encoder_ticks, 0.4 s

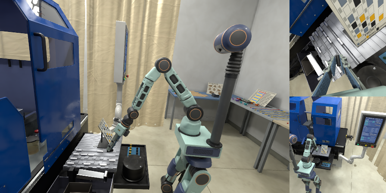R joints 1 35 6 124 -15 -7 41, 551 57 918, 46 11 -88, -32 -91 -28, 16. Torso joints 429. Base. Camera 375 886 1514, -2 -96 -26, -100 0 9
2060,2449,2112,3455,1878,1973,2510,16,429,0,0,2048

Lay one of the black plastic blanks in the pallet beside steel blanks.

1852,2549,1929,3328,1879,1899,2472,0,428,0,0,2048
